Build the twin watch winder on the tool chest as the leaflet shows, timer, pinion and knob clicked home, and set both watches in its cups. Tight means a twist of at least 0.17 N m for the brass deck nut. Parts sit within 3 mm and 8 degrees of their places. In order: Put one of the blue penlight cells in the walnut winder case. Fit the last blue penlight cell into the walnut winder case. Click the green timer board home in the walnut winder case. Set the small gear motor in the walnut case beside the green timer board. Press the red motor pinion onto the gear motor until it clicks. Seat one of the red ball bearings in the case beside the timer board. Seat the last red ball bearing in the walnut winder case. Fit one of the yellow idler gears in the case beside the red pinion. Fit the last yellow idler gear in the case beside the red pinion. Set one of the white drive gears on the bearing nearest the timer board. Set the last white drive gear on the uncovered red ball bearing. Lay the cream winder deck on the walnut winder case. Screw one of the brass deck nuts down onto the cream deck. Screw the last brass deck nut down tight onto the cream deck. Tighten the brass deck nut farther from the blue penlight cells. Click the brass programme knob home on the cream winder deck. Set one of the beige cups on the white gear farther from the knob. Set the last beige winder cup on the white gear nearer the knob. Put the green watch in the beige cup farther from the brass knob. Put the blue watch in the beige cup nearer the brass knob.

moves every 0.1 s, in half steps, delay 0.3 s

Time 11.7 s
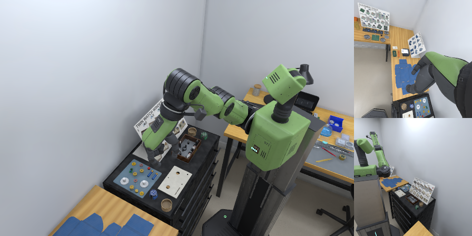C540 R492638372523597507414524455018t515523624i516568625m506544575r490540566e536628429

R458562524517470491500t500511498i501491498m500500499r500500499
R449572534515474487500t499498501i499503501
R442576541513480485500t499498501m500500501r500500501
R440580547511486485500r500500501
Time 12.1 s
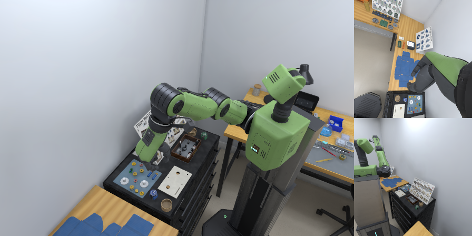C540 R486650377525593525426535442009t516529624i516563625m506544573r490541566e530632429

R442580549509490485500t500499500
R445580552507496485500
R449580552507500485500
R453582552507504485500
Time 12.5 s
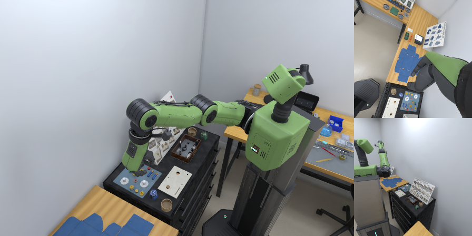C540 R475664385530588537438547437011t515528625i515564625m506544574r490540566e522639431

R455584554507506485500
R459586557507508485500
R463586559507510485500
R469586560507510485500
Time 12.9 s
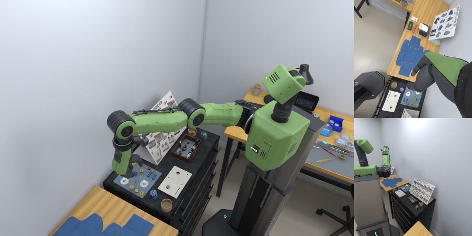C540 R464683399541581542445559440011t515528624i515565625m506544574r490540566e510650437

R473586560509510485500
R474584564509512487500
R474584568509512487500
R480580571509510487500
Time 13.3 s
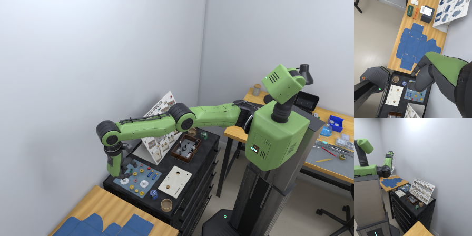C540 R457701412553573543449568447011t515528624i515565625m506544574r490540566e502660442

R487580575509510487500
R485578575509512489500
R482578573510512495500
R476578570510510503500
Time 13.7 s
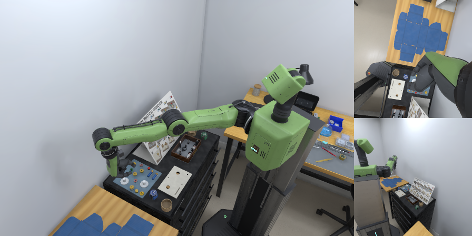C540 R452719427564564543452576456011t515528624i515565625m506544574r490540566e497672449

R470580570511510509500
R470578570513508515500
R472576570514508519500
R478572568516508523500
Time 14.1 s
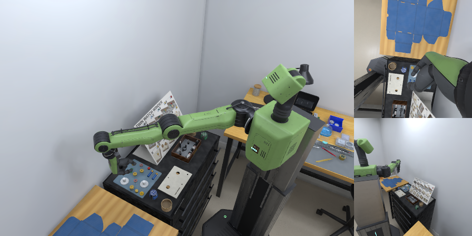C540 R448736443569560541451580466011t515528624i515565625m506544574r490540566e493688456

R482568567518506528500
R492560566518508530500
R503548562518510530500
R511538557516514527500
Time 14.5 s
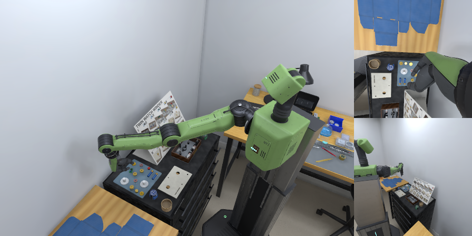C540 R442752457562565544437575478011t515528624i515565625m506544574r490540566e496710466

R514532551514518525500
R508530545510520525500
R503530538508520527500
R497530536506520529500
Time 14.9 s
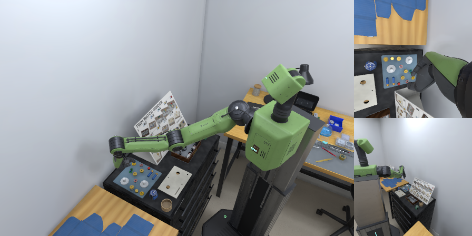C540 R442761469553571547423563491011t515528624i515565625m506544574r490540566e501725475

R495530534504518528500
R493532534503516530500
R493534534501514530500
R496536528500510526500
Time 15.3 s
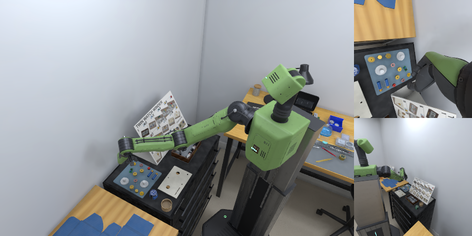C540 R443768478545578544412547507011t515528624i515565625m506544574r490540566e507734485

R496536520500504520500
R499526512499500512500
R500512504499500506500
hold
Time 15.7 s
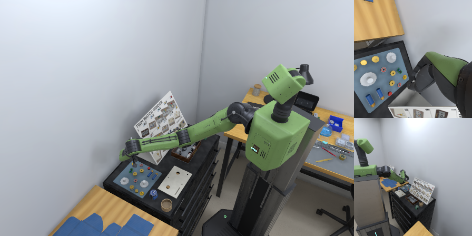C540 R441777485530586541405526517011t515528624i515565625m506544574r490540566e514740496

hold
hold
B500500496
B500500487
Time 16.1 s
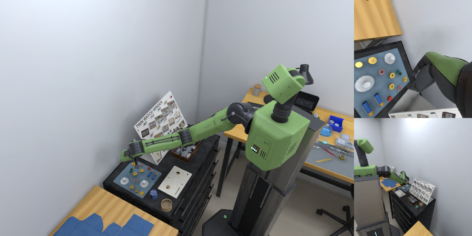C540 R440779486527587541404522517011t515528624i515565625m506544574r490540566e515741497

B500500482
B500500487
hold
hold
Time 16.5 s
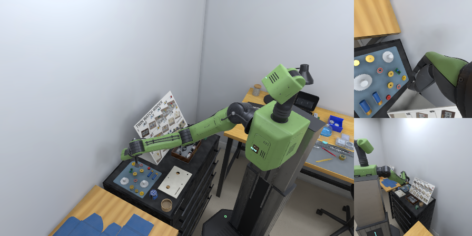C540 R441779491528587540404522520011t515528624i515565625m506544574r490540566e516741500

hold
hold
hold
R512508499498504506500
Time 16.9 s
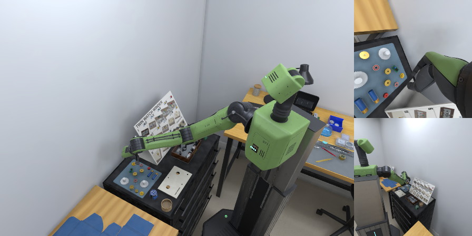C540 R441779493528587540405522520011t515528624i515565625m506544574r490540566e517741501

R522518495495510514500
R534526494493516520500
R540530496489518523500
R542532496487520523500
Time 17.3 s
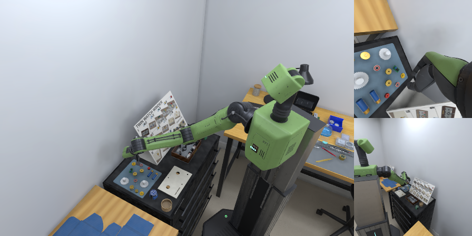C540 R443781492527588538404519522011t515528624i515565625m506544574r490540566e517742502

R544534494483520523500
R544534492481518523500
R544532494479518523500
R542532494479518519500
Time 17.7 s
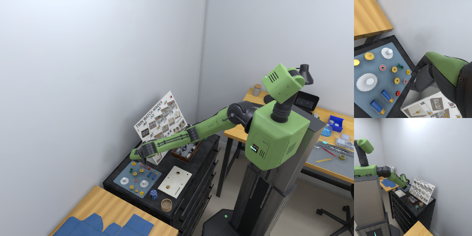C540 R452788490514596526407504536011t515528624i515565625m506544574r490540566e529748512

R540536496477518517500
R532538496479514513500
R522534497486508507500
R510522496492504504500
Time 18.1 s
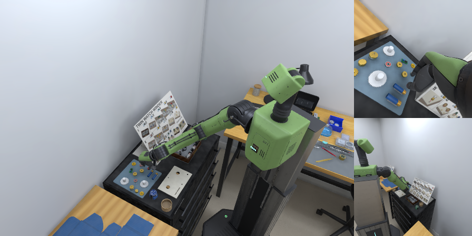C540 R460794489503599512411497546011t515528624i515565625m506544574r490540566e537750518

hold
hold
hold
R502518498498500498500
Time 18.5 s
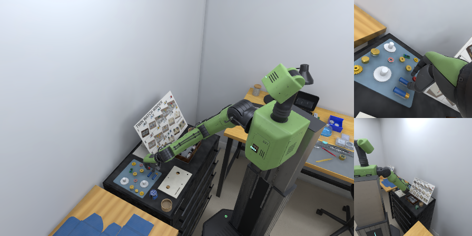C540 R463800488497600502414497552011t515528624i515565625m506544574r490540566e543750523

R502534498496500496500
R500536500
R500528500498500498500
R500516500
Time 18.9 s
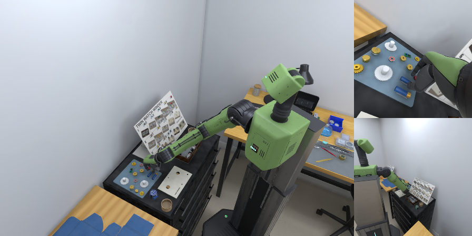C540 R464804488499600501414499552011t515528624i515565625m506544574r490540566e544752521

hold
R500502500500500500500i500501500
hold
Rt500504500i500496500
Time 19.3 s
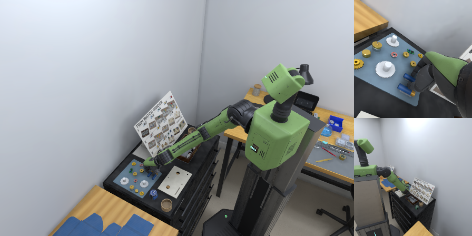C540 R464807488500600500414500552010t515528624i515564625m506544574r490540566e545752520

hold
Rt500504500i500495500
Rt500504500i501494500
Ri501493499
Rt500499500i501492499
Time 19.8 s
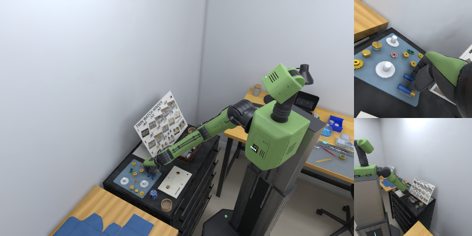C540 R463807488500600500414500552007t515532624i515563626m506544574r490540566e545752520

Ri501492499
Rt501503499i501496499
Rt501508498i502492497m500500498r500500498
Rt501513497i502488495m500500497r500500497
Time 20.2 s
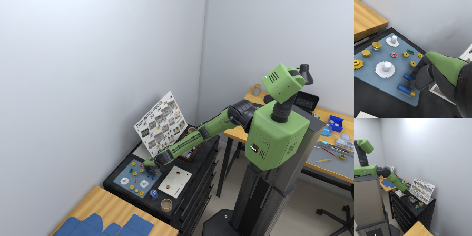C540 R463807488500600500414500552004t515533624i516559626m506544574r490540566e545752520

Rm500500497
R502502498m500500497r500500497
Rm500500497r500500497
Rt501510497m500500497
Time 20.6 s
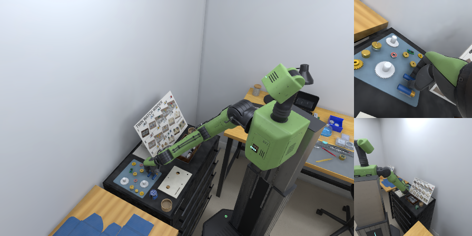C540 R463807488500600500414500552002t515533624i516558626m506544573r490540564e545752520

Rm500500497r500500497
R502500500
R502486500500506500500m500500497r500501497
R502470496502510500500
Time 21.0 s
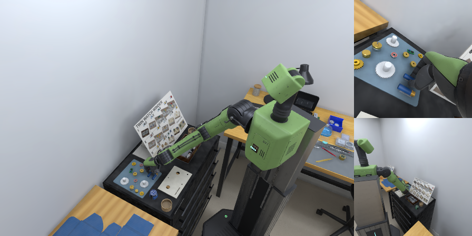C540 R463807488500600500414500552002t515534624i516558626m506544569r490540561e545752520

R511456475502502496500
R524452453504490490500m500500497r500501498
R531458441505480486500
R533464438505476486500
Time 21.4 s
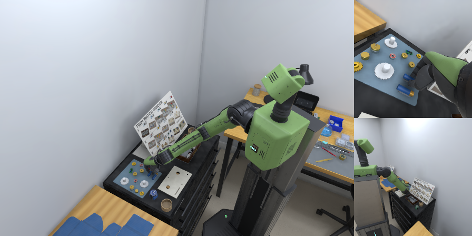C540 R464804488500600500416500555002t515534624i516557625m506544566r490541558e544752520

R535470434503474486500
R533472436501472486500
R533472436501472486500
R535470434499472488500
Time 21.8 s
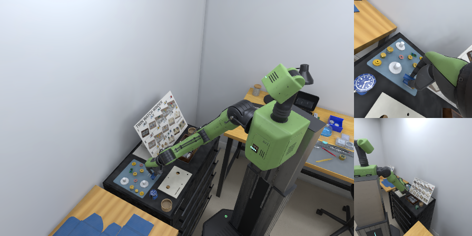C540 R471794475509600504410506542002t515534624i516557625m506544563r490542556e544756512

R535470436498472490500
R535470436496470490500
R533474438496472490500
R531480441496472490500
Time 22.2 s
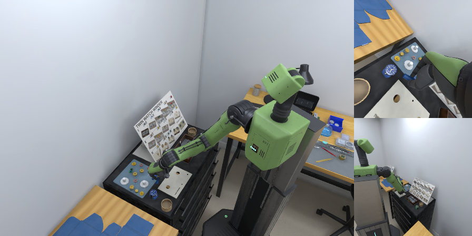C540 R478788462517598507404515523002t515534624i516557625m506544563r490542556e544759502

R524494455496478492500
R515504471498484496500
R509508486498492498500
R504504496
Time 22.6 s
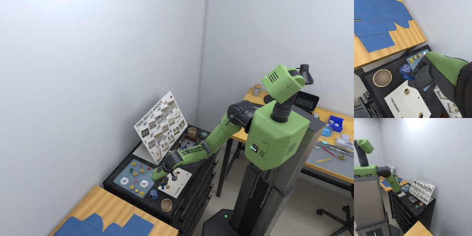C540 R485783450522597509402522502002t515534624i516557625m506544563r490542556e546762492

hold
hold
B500500499
B500500494
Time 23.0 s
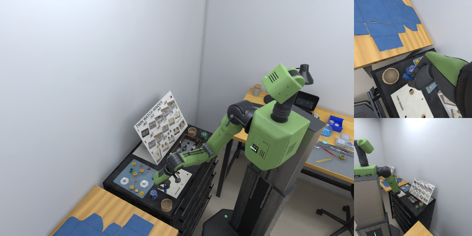C540 R487784447523597509403523496002t515534624i516557625m506544563r490542556e547763491

B500500485
B500500474
R500500502t502511496m500501500r499501500 B500500463
B500500453
B500500445
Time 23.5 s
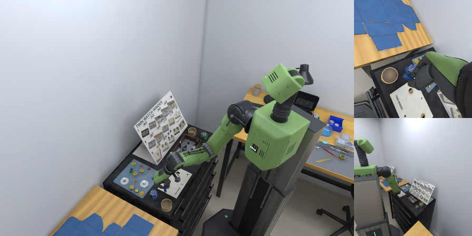C540 R487784451523597508403523499002t515534624i516557625m506544563r490542556e549763494

B500500438
B500500431
R500500502 B500500426
B500500422
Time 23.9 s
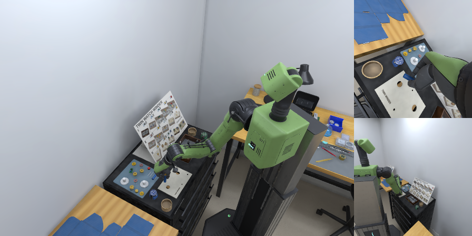C540 R487784470524597505404523514002t515534624i516557625m506545563r489543556e555763504

R502498501500502500500 B500500419
B500500419
R500500500 B500500420
B500500422
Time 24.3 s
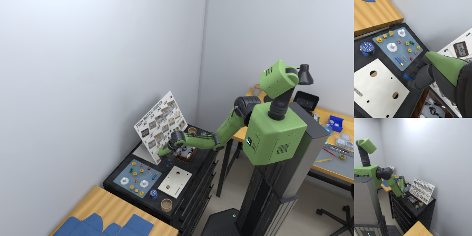C540 R491784494524597500408523532002t515534624i516557625m506545563r489543556e563763514

B500500426
B500500431
B500500437
B500500445
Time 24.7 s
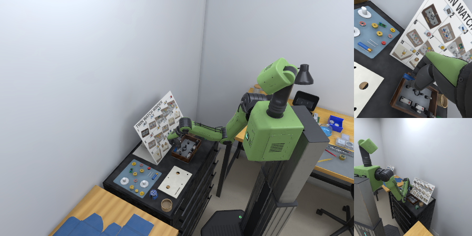C540 R505784526524597494420523556002t515534624i516557625m506545563r489543556e582763526

B500500453
R499498499 B500500463
R499498499500498500500 B500500474
B500500485
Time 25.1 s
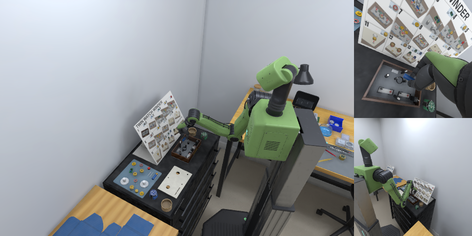C540 R519784544522597489431523569002t515534624i516557625m506545563r489543556e593763531

R499500499
hold
hold
hold
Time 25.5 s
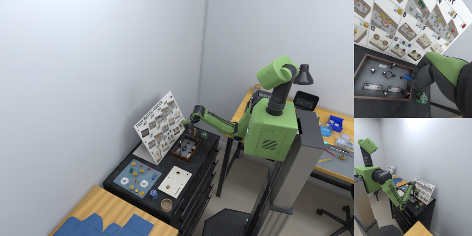C540 R525784550521597488436523573002t515534624i516557625m506545563r489543556e597763532

hold
R496502480496492499500
R492504458491486495500
R489506435487480494500
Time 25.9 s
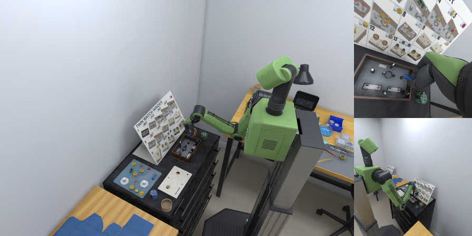C540 R525784550521597488436523573002t515534624i516557625m506545563r489543556e597763532

R488508424484476494500t501512497i502490497
R486510420483474492500
R485512424483474492500
R489518444485482492500
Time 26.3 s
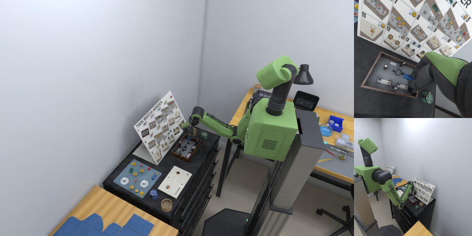C540 R523785540526595484429530563002t515534624i516557625m506545563r489543556e594764526

R491522465490490491500
R496516483
hold
R501500499500500500500
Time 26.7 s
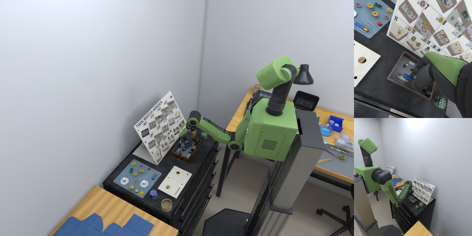C540 R521788527535591479422541548002t515535624i516558626m506545563r489543556e589765515

R499498499
hold
R499496499
R500492500501498501500
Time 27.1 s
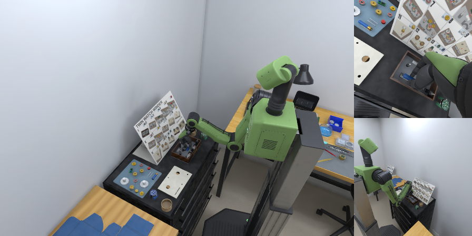C540 R521790525537590478422543546002t515535624i516558626m506545563r489543556e588765514

hold
R501496499500500500500
hold
hold
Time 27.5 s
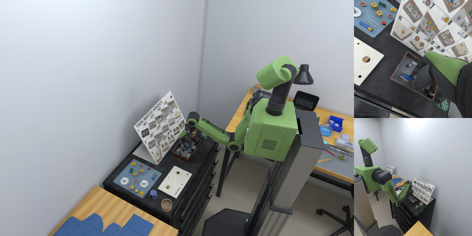C540 R521789525536591478422542545002t515535624i516558626m506545563r489543556e588765514

B500500499
R500500500 B500500493
B500500486
B500500486
hold
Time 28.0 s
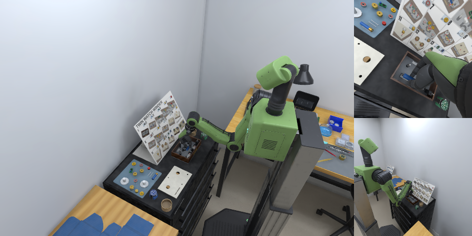C540 R521788525536590478422543546002t515535624i516558626m506545563r489543556e588765513

hold
hold
R497518495500498500500
R492534491497496500500
